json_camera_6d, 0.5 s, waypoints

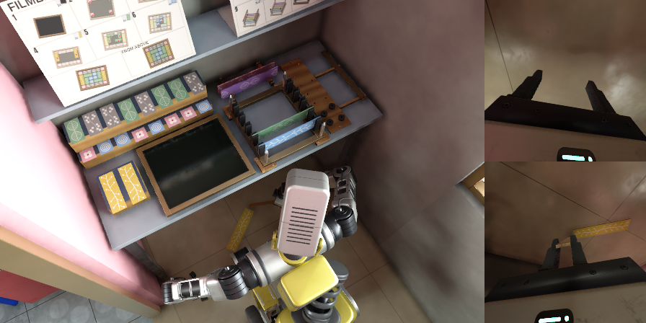R 185 210 1935, -16 39 91, -38 82 -42, 21. L -191 669 1854, 2 46 89, 94 -31 14, 85. Base. Camera 2049, -1 -46 -89
{"right": {"position": [0.185, 0.210, 1.935], "rotation": [0.910, 0.415, -0.021, -0.385, 0.822, -0.420], "gripper": 0.021}, "left": {"position": [-0.191, 0.669, 1.854], "rotation": [-0.341, -0.833, 0.436, 0.940, -0.310, 0.143], "gripper": 0.085}, "base": [0.000, 0.000, 0.000]}

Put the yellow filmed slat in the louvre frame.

{"right": {"position": [0.189, 0.160, 1.897], "rotation": [0.913, 0.406, -0.042, -0.384, 0.821, -0.423], "gripper": 0.000}, "left": {"position": [-0.192, 0.669, 1.854], "rotation": [-0.341, -0.833, 0.436, 0.940, -0.310, 0.143], "gripper": 0.085}, "base": [0.000, 0.000, 0.000]}
